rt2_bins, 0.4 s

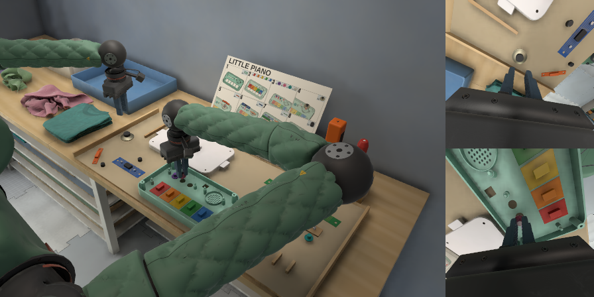R 611 89 56, 0 0 -100, -98 20 0, 10. L 644 432 129, 0 0 -100, -93 -38 0, 22. Camera 33 -596 802, 60 54 -59, 67 -74 1

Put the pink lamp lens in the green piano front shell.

0 129 128 117 128 128 130 254 128 128 128 128 128 128 205
